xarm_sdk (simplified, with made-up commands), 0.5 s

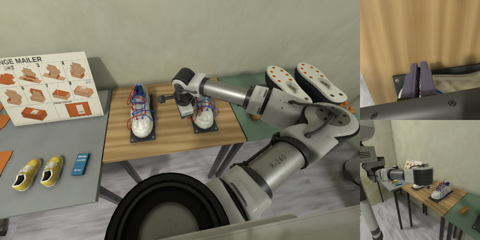R 661 -93 76, 14 -2 -99, 98 15 14, 4. Base. Head -9 54. Camera 243 -12 618, 59 -10 -80, -16 -99 0
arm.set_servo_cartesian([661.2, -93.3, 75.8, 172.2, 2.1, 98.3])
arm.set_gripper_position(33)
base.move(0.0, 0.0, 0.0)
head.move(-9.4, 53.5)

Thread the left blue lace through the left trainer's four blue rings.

arm.set_servo_cartesian([595.7, -88.1, 28.4, 179.8, 1.1, 98.5])
arm.set_gripper_position(2)
base.move(0.0, 0.1, 0.0)
